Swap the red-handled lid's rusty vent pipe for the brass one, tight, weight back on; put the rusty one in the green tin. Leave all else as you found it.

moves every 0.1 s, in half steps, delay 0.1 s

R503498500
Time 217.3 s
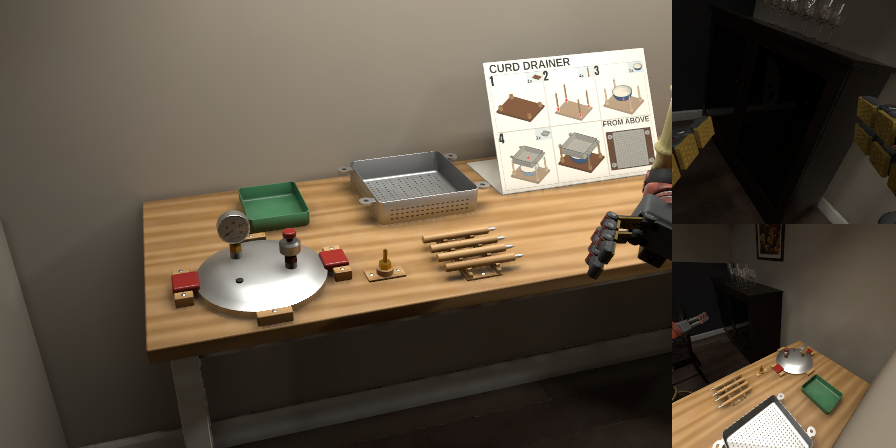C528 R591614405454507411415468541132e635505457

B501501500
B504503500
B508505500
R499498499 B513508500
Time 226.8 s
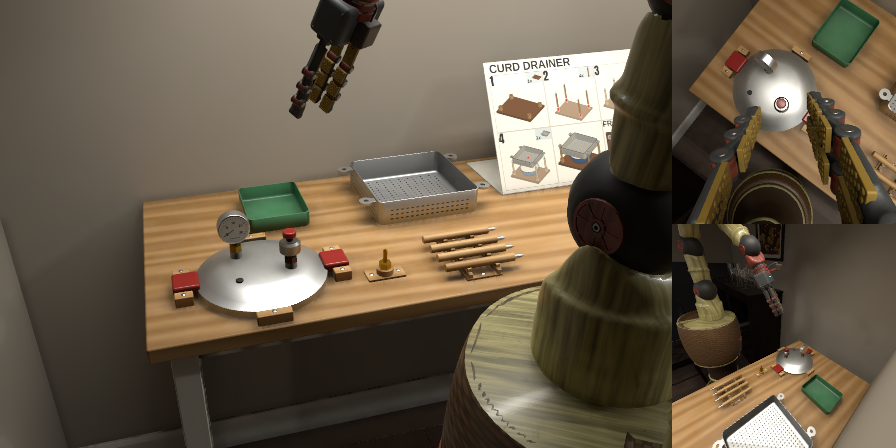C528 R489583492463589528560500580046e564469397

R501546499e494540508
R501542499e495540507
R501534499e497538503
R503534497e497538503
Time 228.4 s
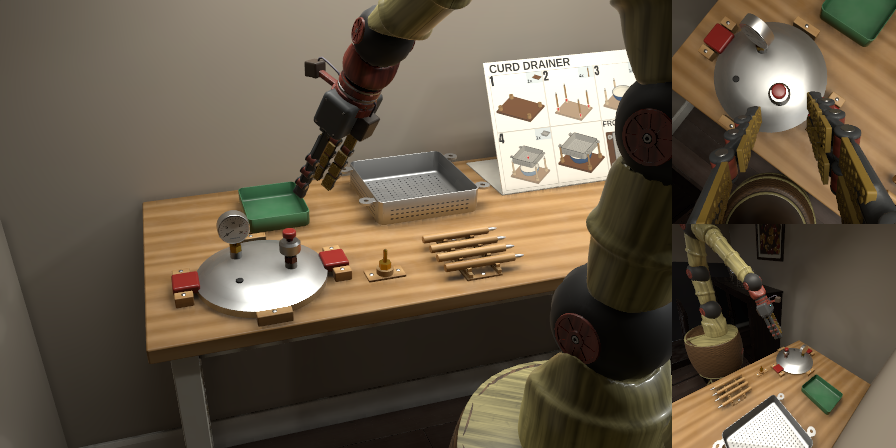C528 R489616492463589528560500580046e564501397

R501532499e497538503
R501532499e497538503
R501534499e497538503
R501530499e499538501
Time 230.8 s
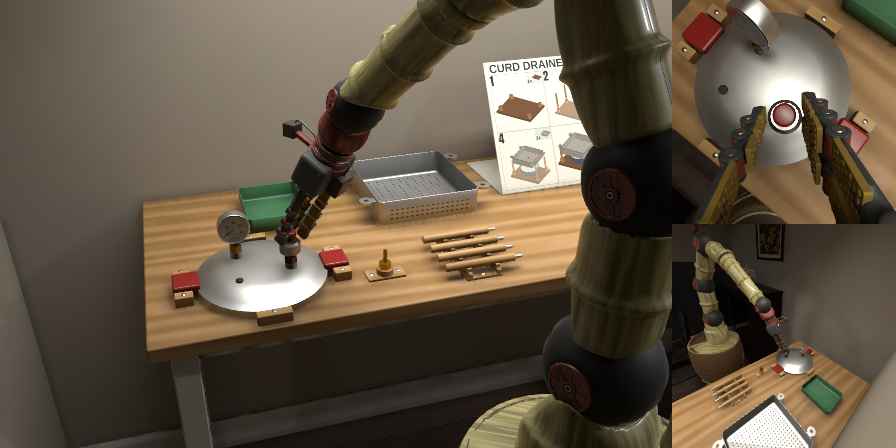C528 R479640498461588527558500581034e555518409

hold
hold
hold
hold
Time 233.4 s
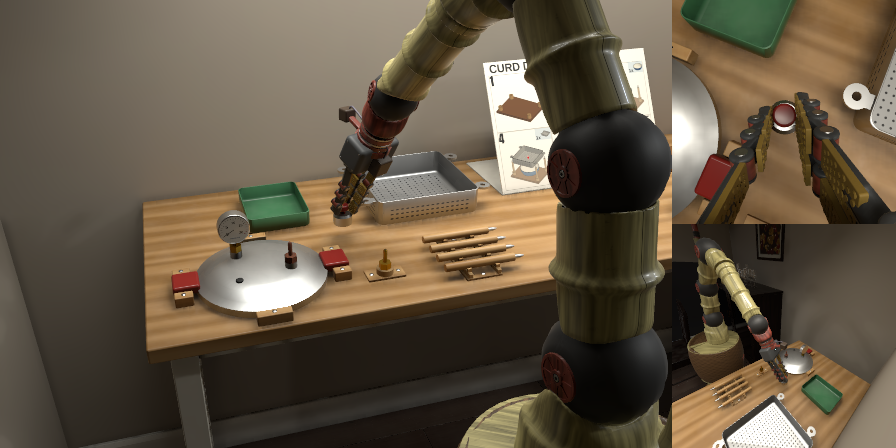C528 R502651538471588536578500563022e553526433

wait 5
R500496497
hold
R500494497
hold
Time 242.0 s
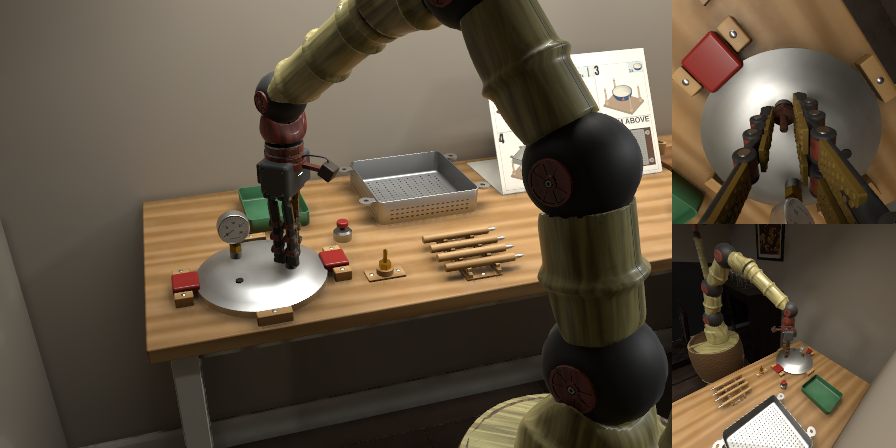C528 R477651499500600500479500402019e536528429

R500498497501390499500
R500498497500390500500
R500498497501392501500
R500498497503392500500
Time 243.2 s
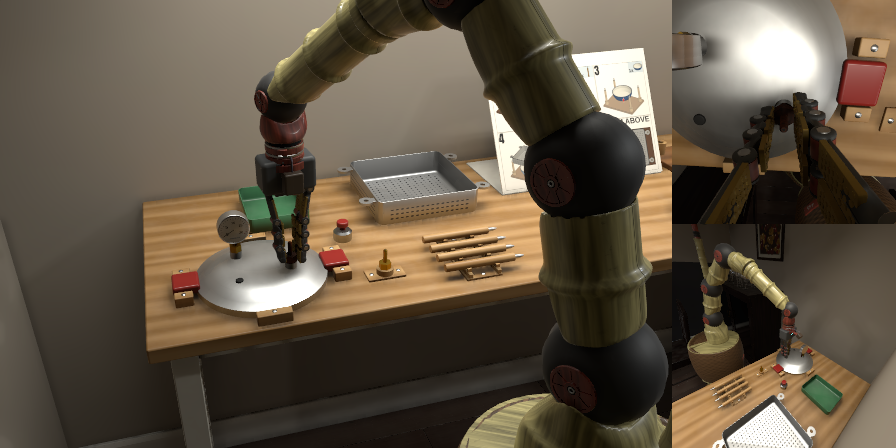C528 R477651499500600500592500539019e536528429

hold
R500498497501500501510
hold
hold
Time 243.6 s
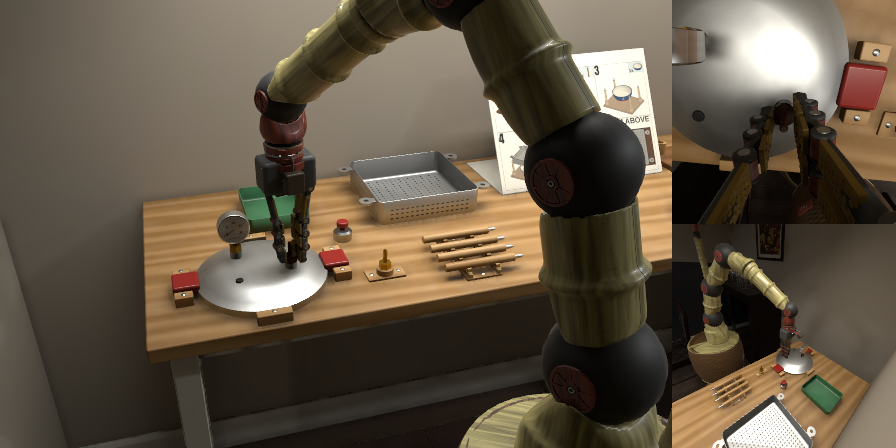C528 R477651499500600500592500540019e536528429

hold
hold
hold
R503494497500508500500
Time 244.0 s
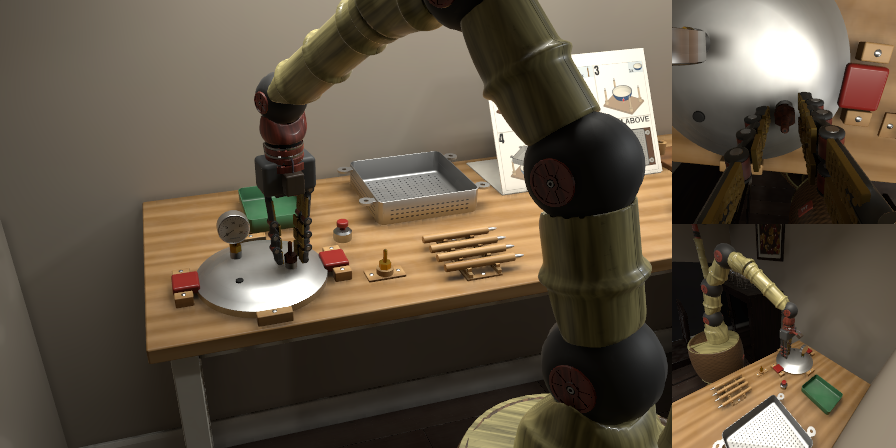C528 R477651499500600500592500540029e536528429

R503496497500546500500
R501496499500586500500
R500496497500606500500
R500496497500608500500
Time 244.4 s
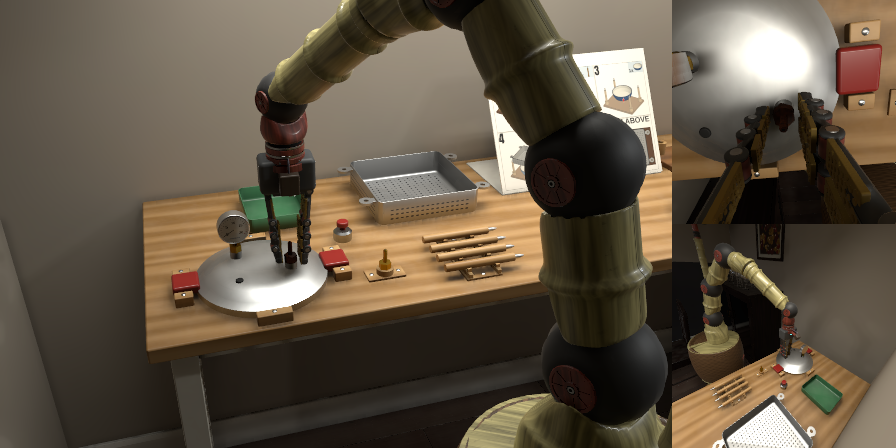C528 R477651499500600500600500499029e536528429

R500496497500608500500
R501496499500610500500
R501498499500610500500
R501498499499610501500
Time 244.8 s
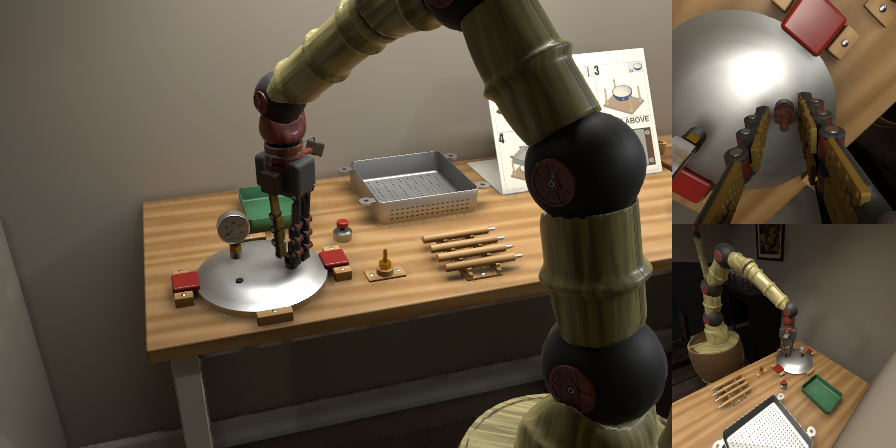C528 R477651499500600500568500427029e536528429

R500496497499610501500
R500496497500608500500
R500496497500608500500
R501496499500610500500
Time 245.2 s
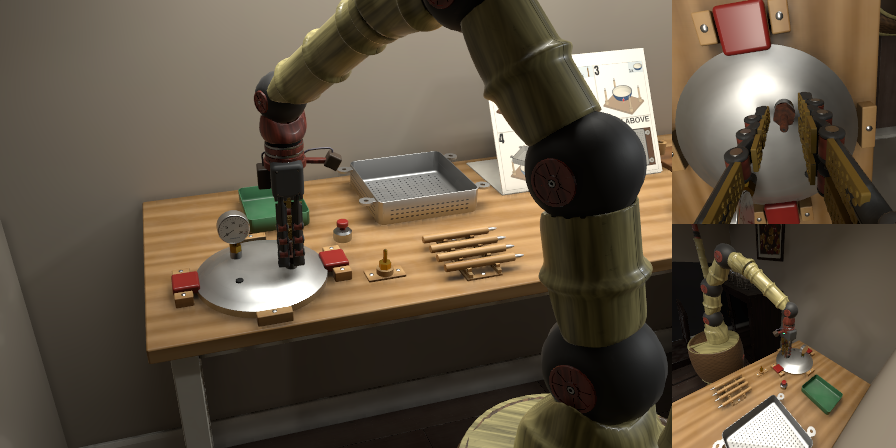C528 R477651499500600500495500400029e536528429

R501496499500610500500
R501496499500608500500
R500496497500608500500
R502496496501610501500
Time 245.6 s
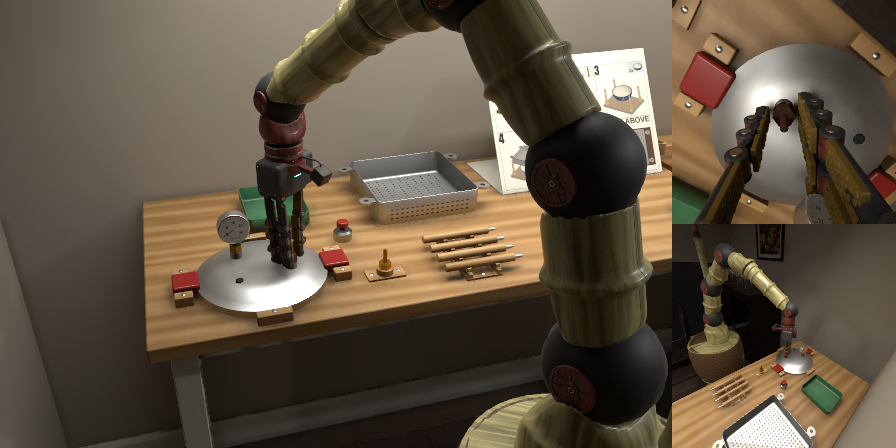C528 R477651499501600500425500434029e536529429

R502496496501610501500
R503496497499610501500
R501496499499610501500
R501498499500608500500
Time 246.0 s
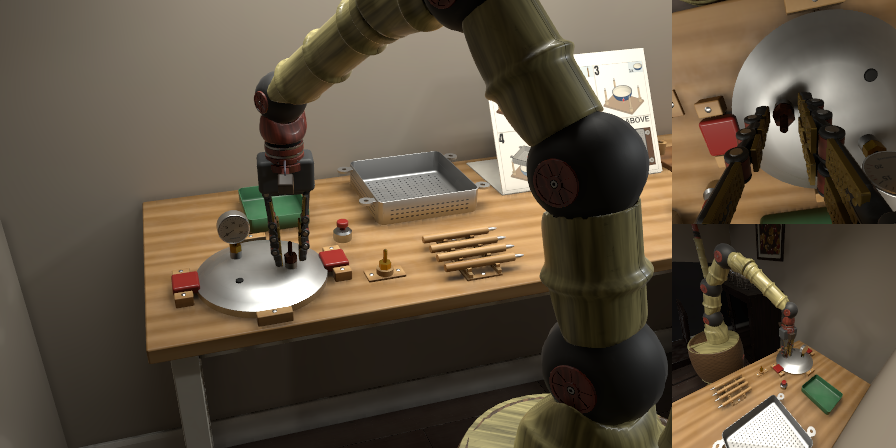C528 R477651499500600500400500509029e536528429

R500496497500608500500
R500496497500610500500
R500496497500610500500
R500498497500608500500
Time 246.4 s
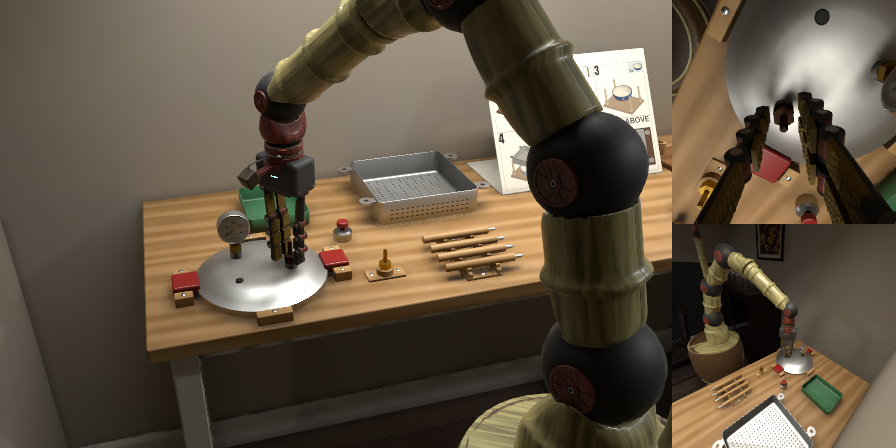C528 R477651499500600500438500578029e536529429

R501498499501608501500
R503496497501602501500
R502496496500566500500
R500496497
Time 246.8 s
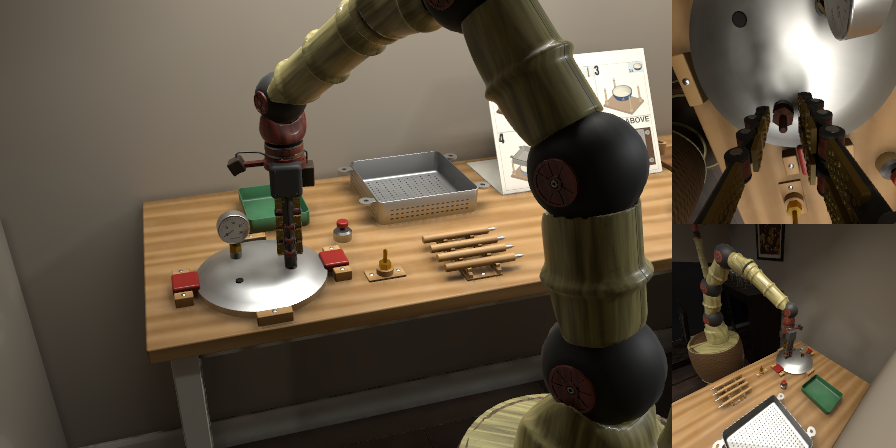C528 R477651499500600500507500600029e536529429

hold
R501496499501500501491
hold
Re490494509
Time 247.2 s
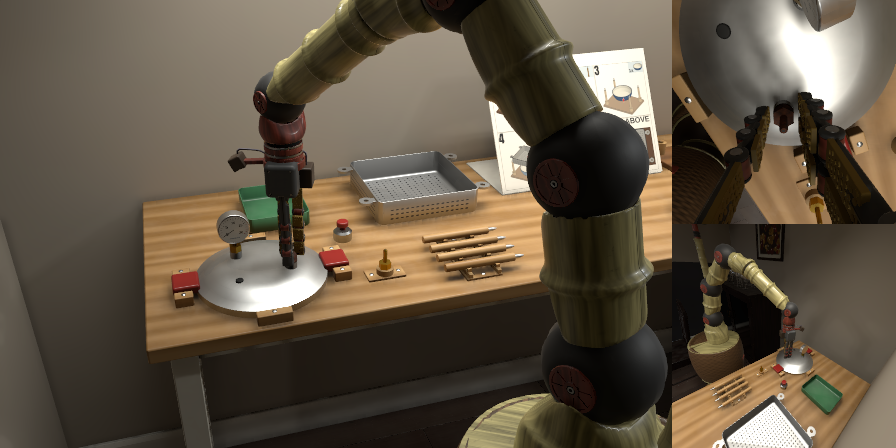C528 R477651499500600500512500599029e536528429

hold
hold
Re491498511
R500496497500492500490
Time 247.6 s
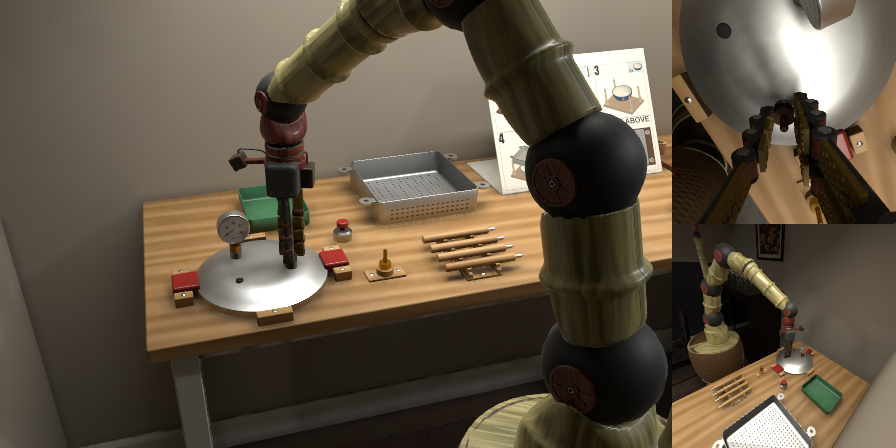C528 R477651499500600500512500599020e536528429

R500496497500454500500
R500496497500414500500
R500496497500396500500
R500496497500392500500
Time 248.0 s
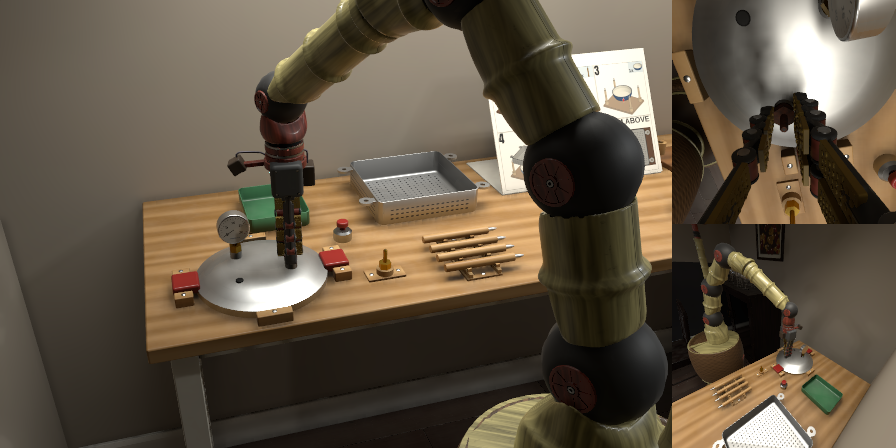C528 R477651499500600500470500595019e536528429

R500496497500390500500
R500496497501390499500
R500496497501390499500
R500496497500390500500
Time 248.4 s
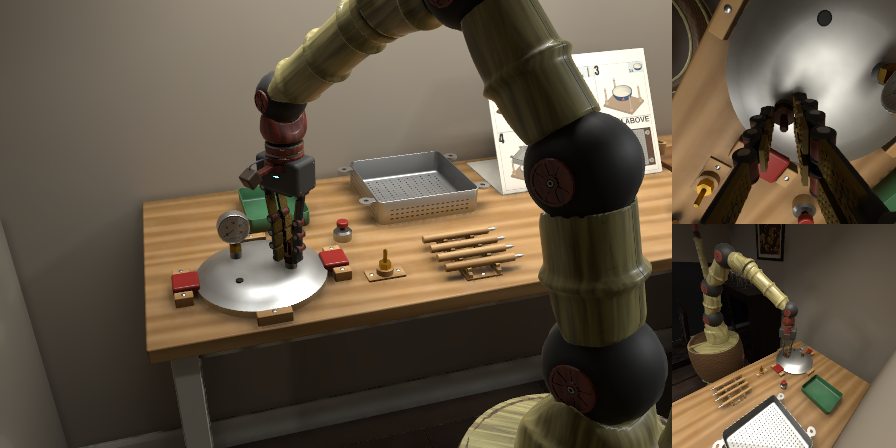C528 R477651499500600500411500545019e536528429

R500496497500390500500
R501496499500392500500
R501496499500392500500
R501496499501390499500
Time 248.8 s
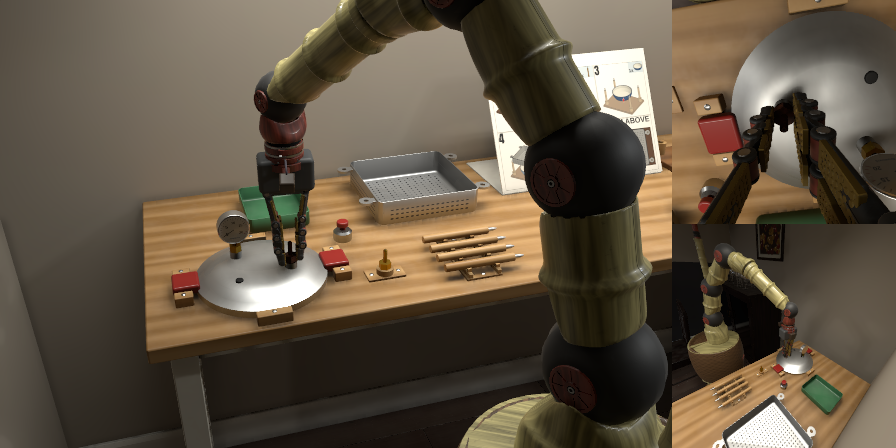C528 R477651499500600499406500467019e536528429

R500496497501390499500
R500496497500390500500
R500496497500390500500
R501496499503390500500
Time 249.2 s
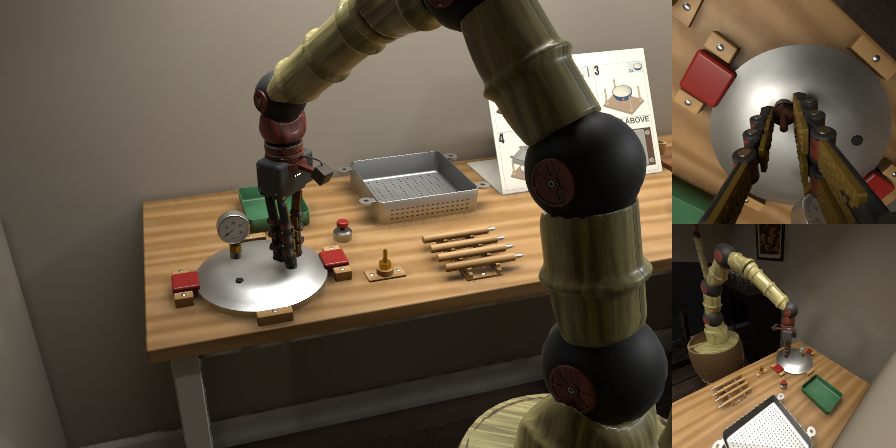C528 R477651499500600499459499409019e536528429

R501496499503390500500
R501496499501390499500
R500496497501390499500
R500496497501392499500
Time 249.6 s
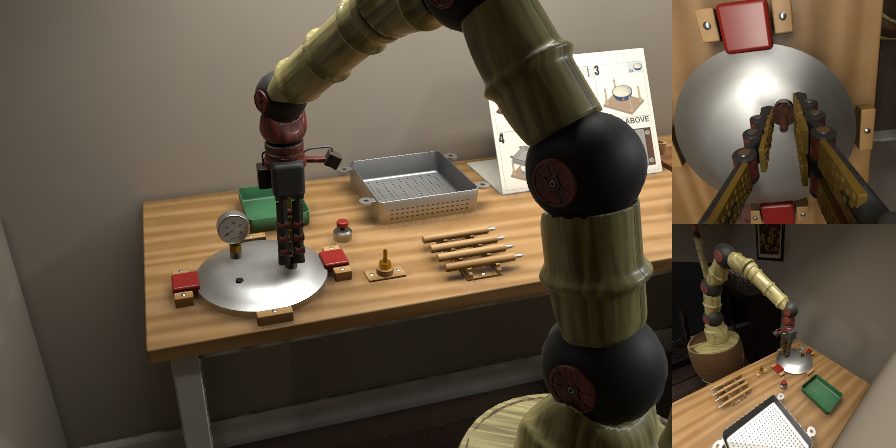C528 R477651499500600500538500407019e536528429

R500496497501392499500
R500496497501390501500
R500496497501390501500
R500496497501390499500
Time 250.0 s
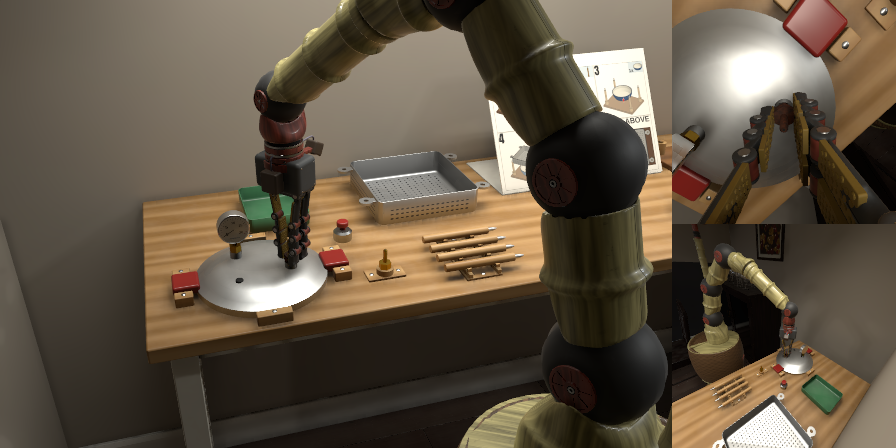C528 R477651499500600500593500463019e536528429

R500496497503390500500
R500496497501398501500
R501496499500436500500
R501496499500476500500
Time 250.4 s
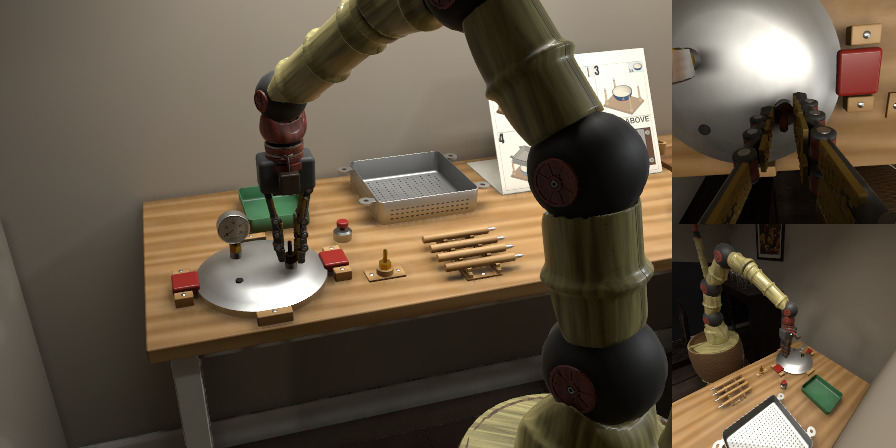C528 R477651499500600500593500536019e536528429

hold
hold
R500496497500500500510
hold
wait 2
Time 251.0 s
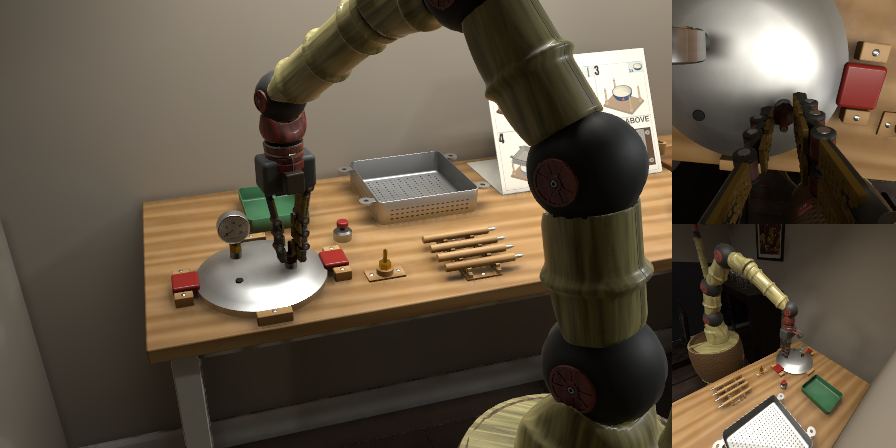C528 R477651499500600500592500540019e536528429

hold
hold
R503498497500508500500
R503498497500544500500
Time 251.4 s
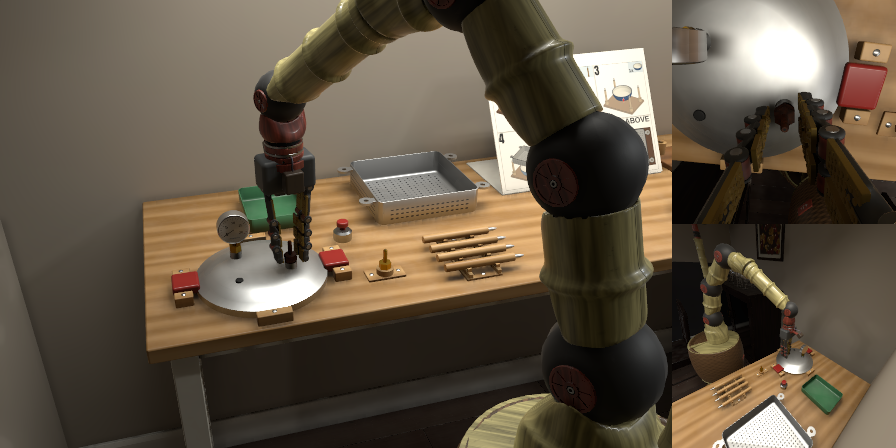C528 R477651499500600500592500540029e536528429

R501496499501584501500
R500496497501606501500
R500496497500610500500
R500496497500610500500
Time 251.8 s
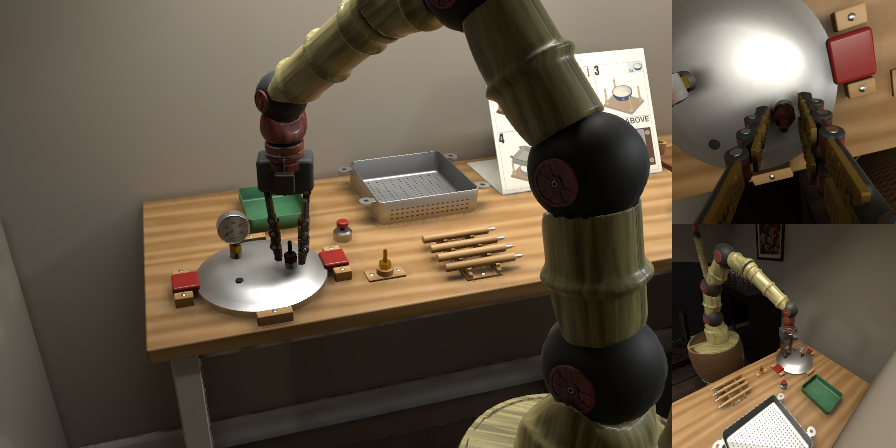C528 R477651499500600500598500479029e536528429

R501496499500610500500
R503496497499608501500
R501496499499608501500
R500496497500610500500
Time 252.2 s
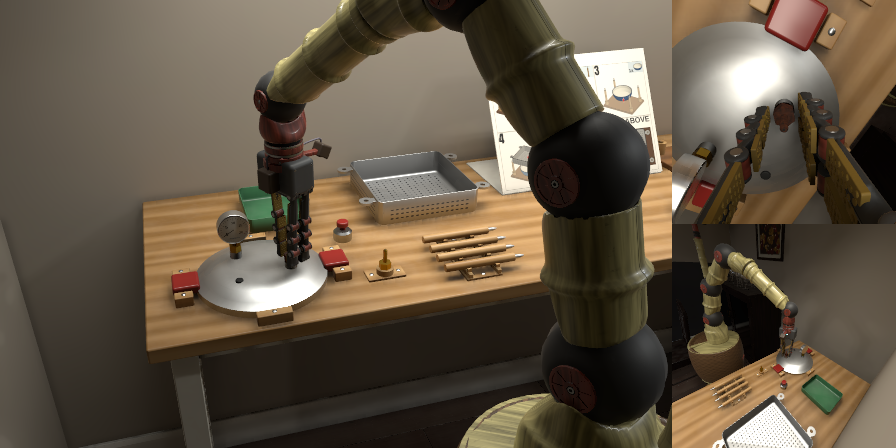C528 R477651499500600500553500415029e536528429

R500498497500610500500
R500498497500610500500
R501496499500610500500
R501496499500608500500
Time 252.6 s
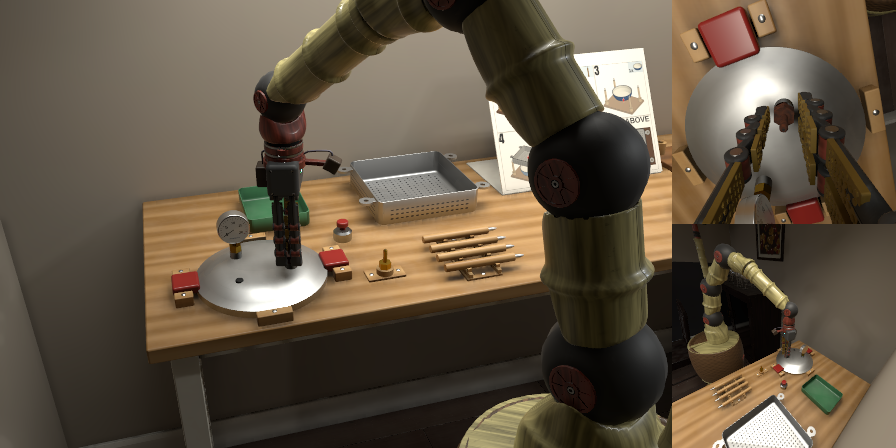C528 R477651499500600500475500403029e536529429

R503496497500608500500
R502496496499610501500
R500496497500610503500
R501496499501608501500
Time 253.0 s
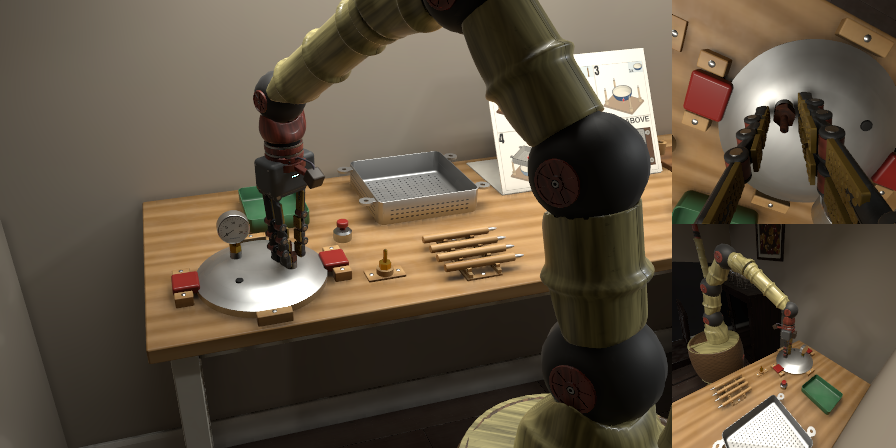C528 R477651499500600499413500451029e536529429

R501496499500608500500
R500496497500610500500
R500496497500610500500
R500496497499610501500
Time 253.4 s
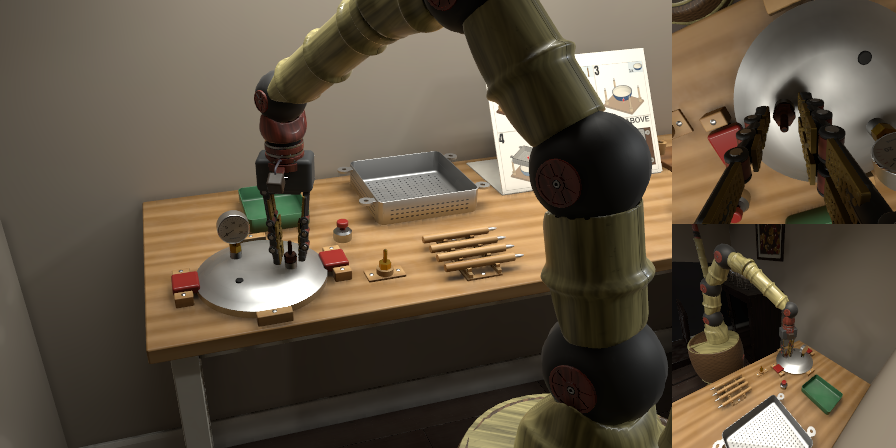C528 R477651499500600500404500528029e536529429

R501496499499610501500
R501496499500608500500
R501496499500608500500
R500496497501610501500
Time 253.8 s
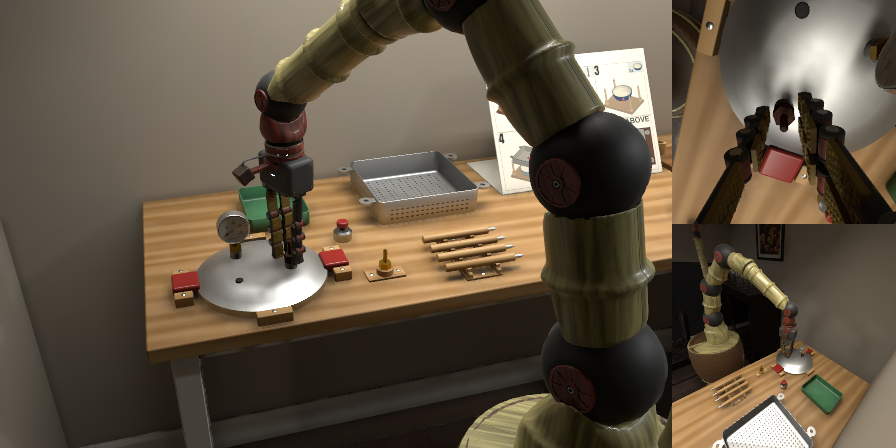C528 R477651499500600499454501589029e536529429

R500496497501602501500
R502496496500564500500
R503498497500524500500
R501498499
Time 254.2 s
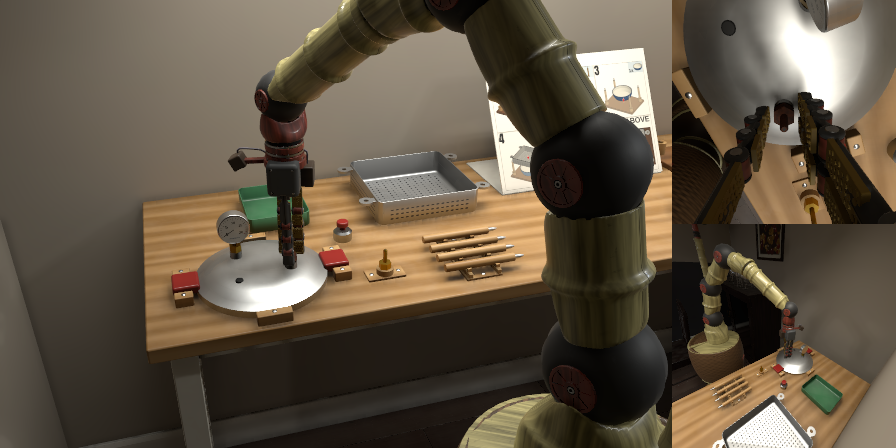C528 R477651499500600500511500599029e536529429

R500496497500500500491
R500496497
hold
hold
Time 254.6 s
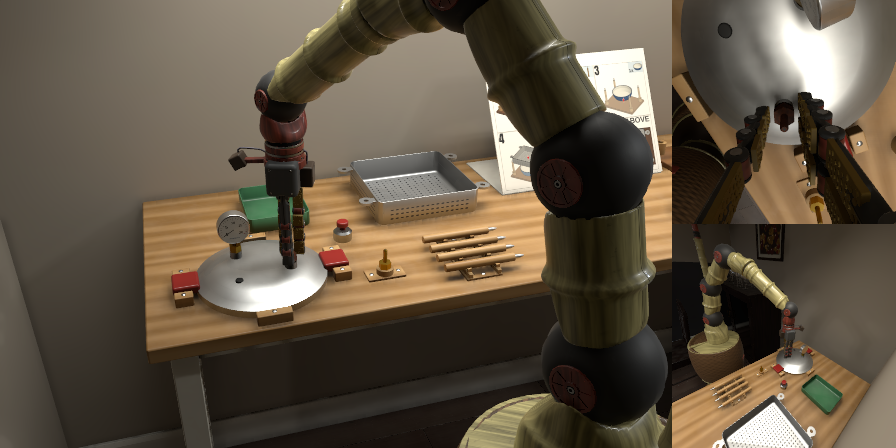C528 R477651499500600500512500599029e536529429

hold
hold
R500496497500492500489
R501496499500454500500
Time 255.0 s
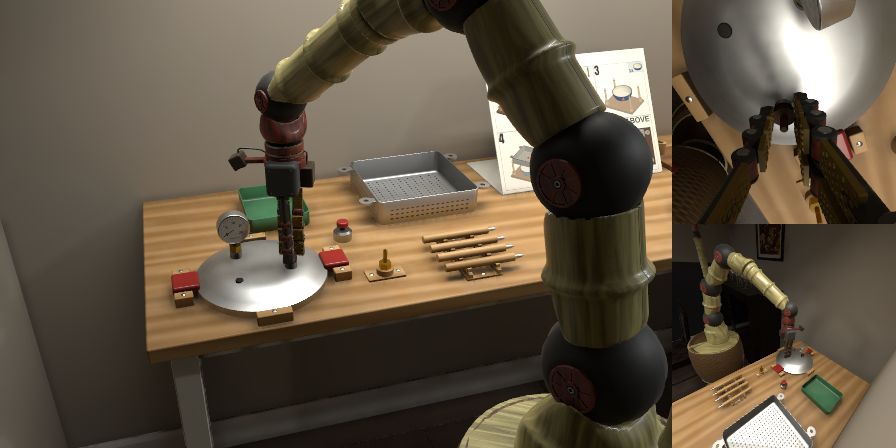C528 R477651499500600500511500599020e536529429

R501496499500414500500
R500496497500396500500
R500496497501392499500
R500496497503390500500
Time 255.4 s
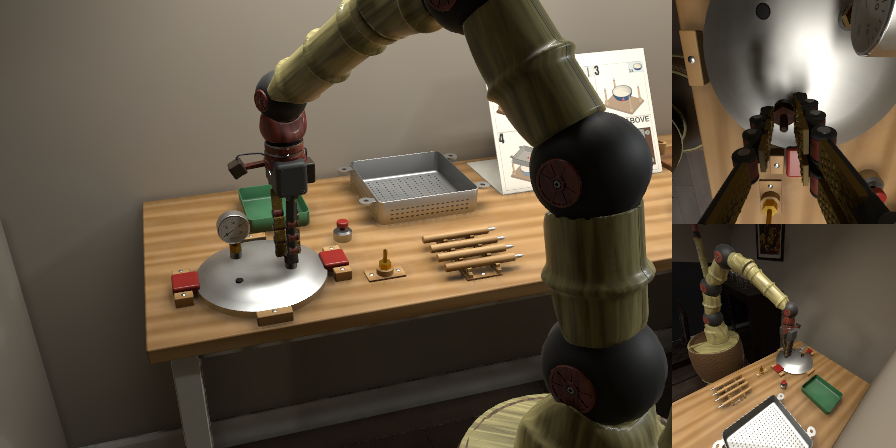C528 R477651499500600499452501588019e536529429

R501496499500390500500
R501496499500390500500
R501496499500390500500
R501496499500392500500
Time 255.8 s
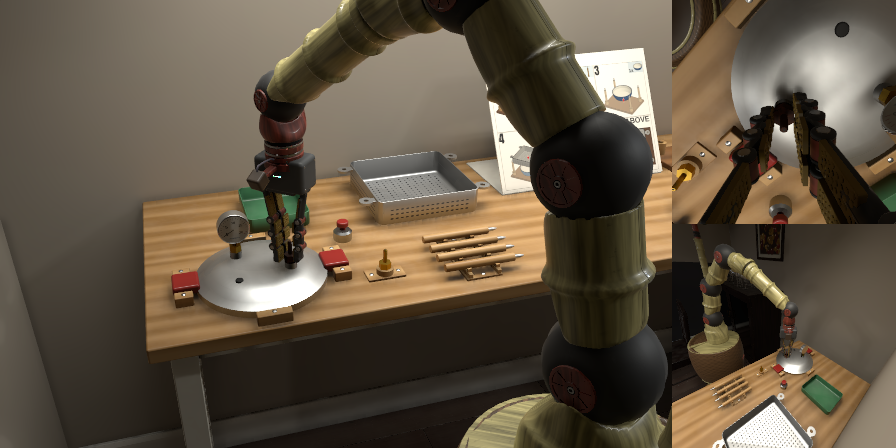C528 R477651499500600500403500526019e536529429

R501496499500392500500
R501496499503390500500
R500496497503390500500
R500496497501390499500
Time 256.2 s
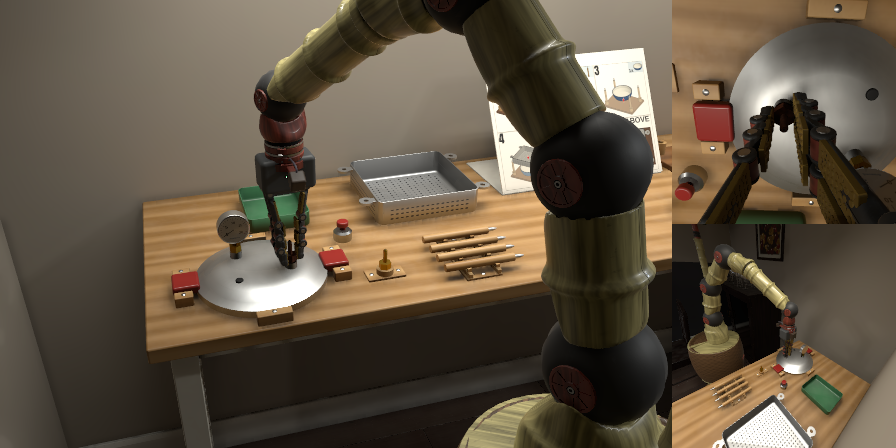C528 R477651499500600500414500448019e536529429

R501496499500390500500
R501496499500390500500
R501496499501390499500
R500496497501392499500
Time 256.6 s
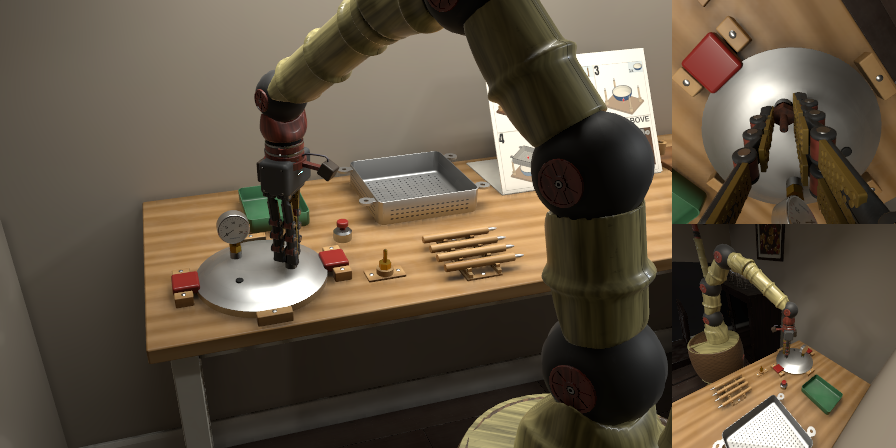C528 R477651499500600499478499402019e536529429

R500496497501392499500
R500496497503390500500
R500496497503390500500
R500496497501390499500
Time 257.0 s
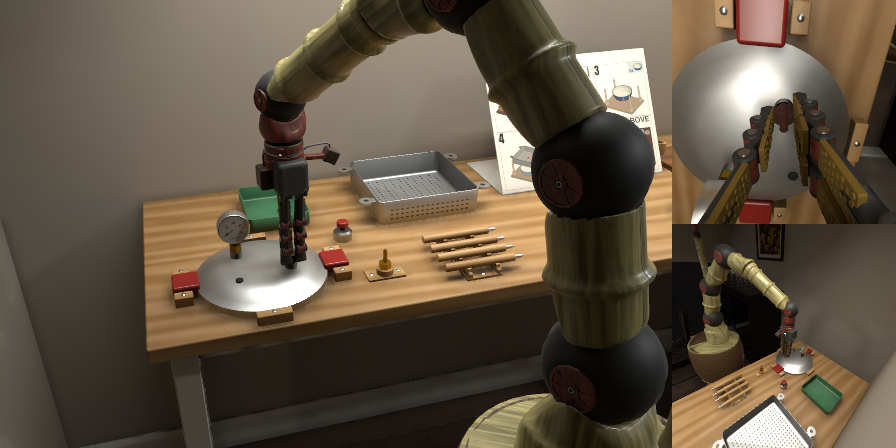C528 R477651499500600500555500417019e536529429

R500496497500390500500
R500496497501390501500
R500496497501392501500
R500496497500392500500
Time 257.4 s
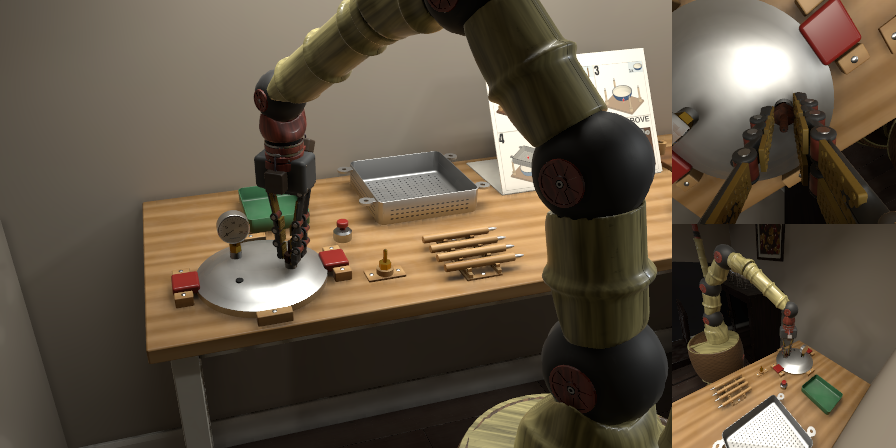C528 R477651499500600500598500482019e536529428

R500496497500398500500
R500496497501434501500
hold
hold
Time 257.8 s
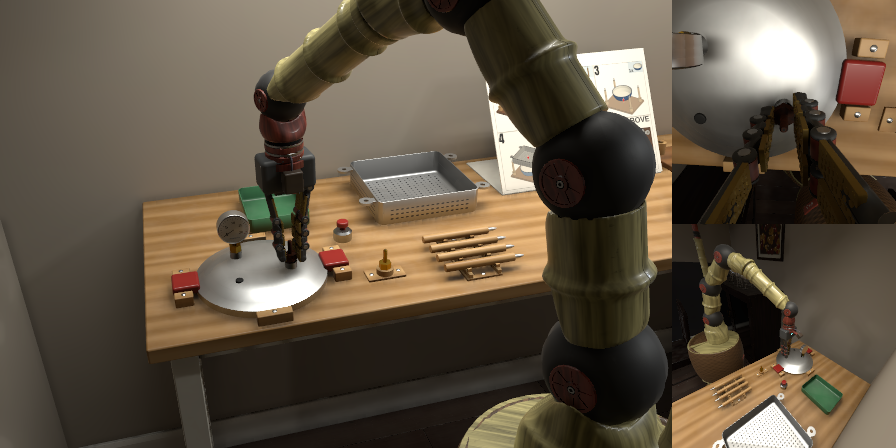C528 R477651499500600500592500540019e536529428

R500496497500500500500
hold
hold
R500496497501500501510
hold
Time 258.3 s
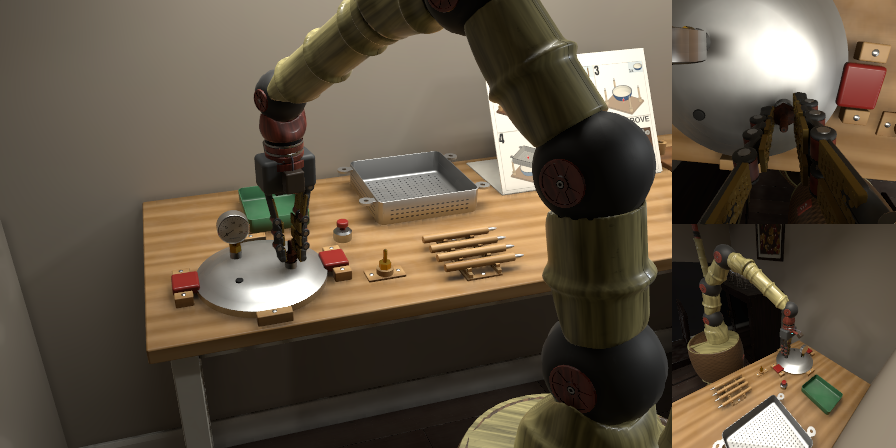C528 R477651499500600500591500540019e536529428

hold
hold
R503496497
hold
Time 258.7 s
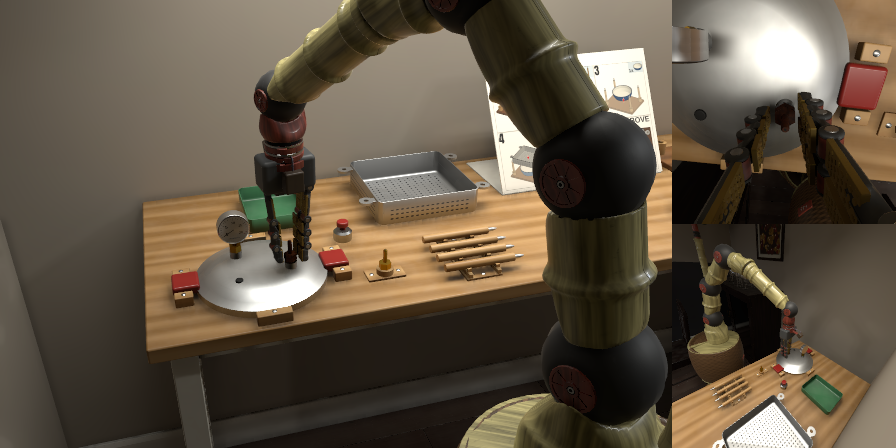C528 R477651499500600500591500540029e537529428

R503496497500508500500
R501496499500544500500
R500496497500580500500
R500498497500598500500
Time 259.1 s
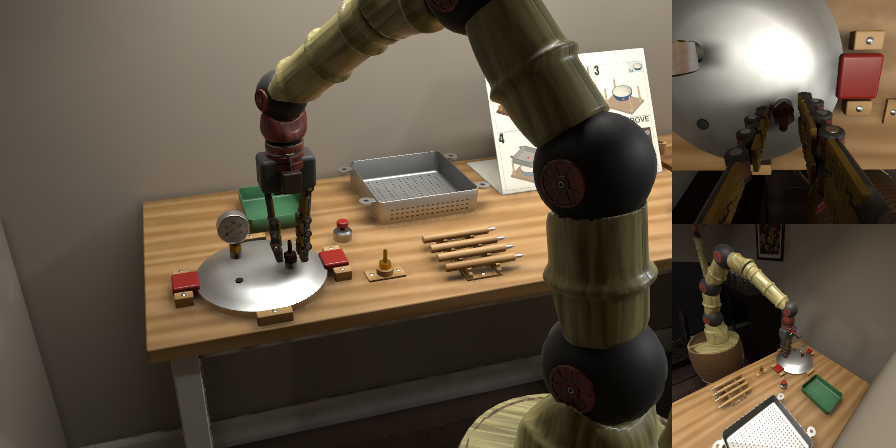C528 R477650499500600500599500511029e537529428

R500498497500602500500
R501496499500604500500
R501496499500604500500
R501496499499604501500
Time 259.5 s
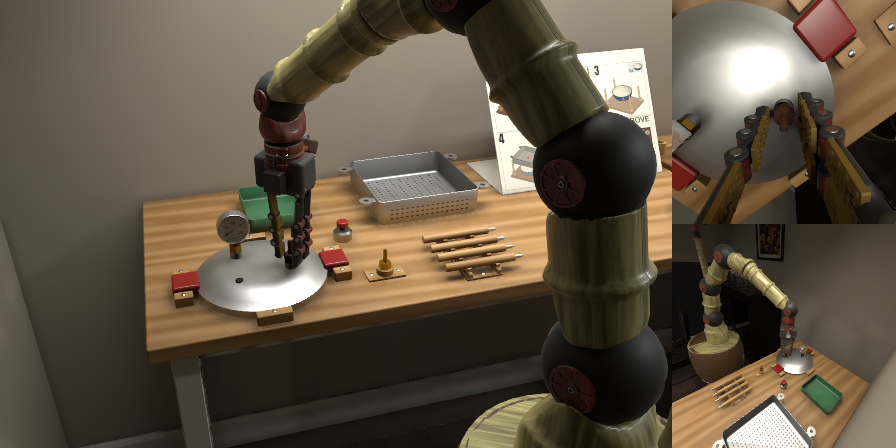C528 R477650499500600500580500440029e536529428

R500496497499604501500
R500496497500604500500
R500498497500602500500
R503498497500602500500
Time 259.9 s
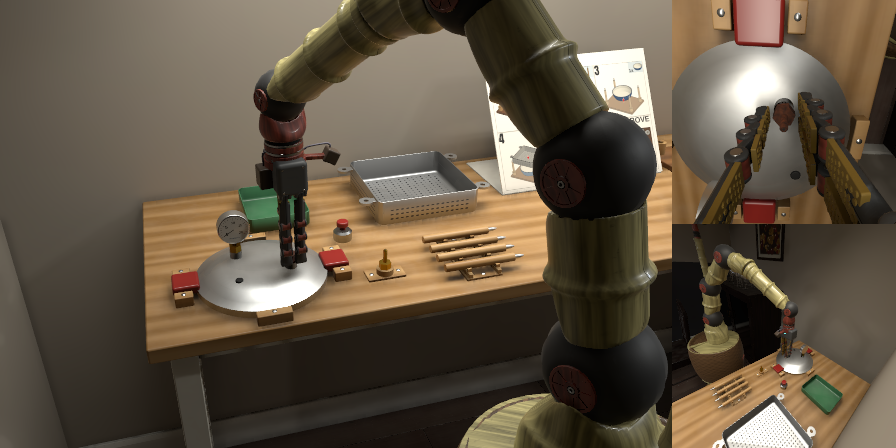C528 R477651499500600500516500401029e536529428

R503496497500604500500
R501496499500604500500
R500496497500602500500
R500496497500602500500
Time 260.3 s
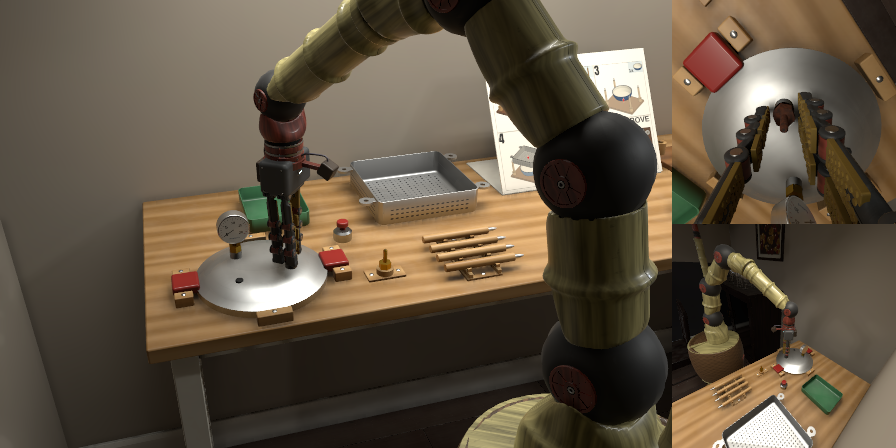C528 R477651499501600500444500417029e536529428

R500496497500604500500
R501496499501604501500
R501496499500604503500
R503496497499604501500
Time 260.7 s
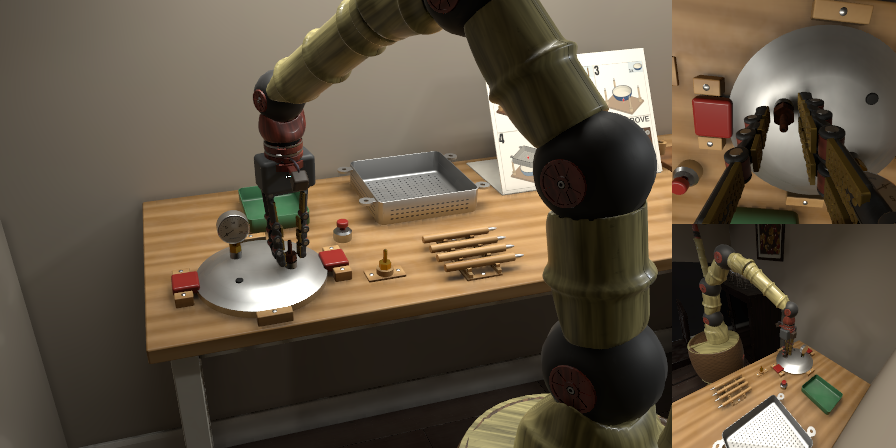C528 R477650499500600500402500480029e536529428

R500496497500602500500
R500498497500602500500
R500496497500596500500
R501496499500562500500
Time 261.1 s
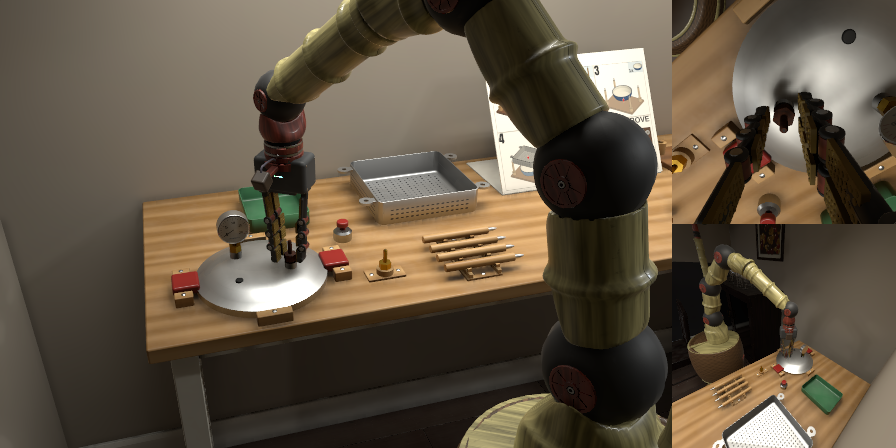C528 R477651499500600500414501551029e536529428

Re494494505
hold
R502496496500500500491
hold
